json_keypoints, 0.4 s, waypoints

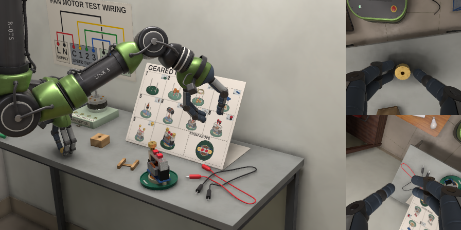R 463 -394 314, 31 -14 -94, -63 71 -31, 28, tips 0 -23 146, 12 22 146, -12 22 147. L 394 229 24, 0 -1 -100, 3 100 -1, 32, tips 0 26 145, 12 -24 147, -12 -24 147. Base. Camera -461 -1282 855, 61 68 -39, 73 -68 -4
{"right": {"points": [425.0, -377.3, 426.6, 477.7, -410.9, 321.4, 447.5, -376.9, 306.3], "thumb": [0.0, -22.9, 145.5], "index": [11.5, 21.9, 146.4], "middle": [-11.5, 22.2, 146.6]}, "left": {"points": [393.8, 230.1, 144.4, 394.7, 255.4, 24.2, 392.9, 203.0, 24.6], "thumb": [0.0, 25.6, 145.1], "index": [11.5, -23.9, 146.6], "middle": [-11.5, -23.9, 146.6]}, "base": [0.0, 0.0, 0.000]}

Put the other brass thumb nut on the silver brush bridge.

{"right": {"points": [424.9, -377.4, 426.6, 477.5, -410.8, 321.4, 447.6, -377.1, 306.4], "thumb": [0.0, -22.3, 145.5], "index": [11.5, 21.2, 146.4], "middle": [-11.5, 21.5, 146.5]}, "left": {"points": [393.6, 230.8, 144.0, 394.3, 249.0, 23.8, 392.9, 211.1, 24.1], "thumb": [0.0, 18.5, 145.1], "index": [11.5, -15.3, 146.7], "middle": [-11.5, -15.3, 146.7]}}
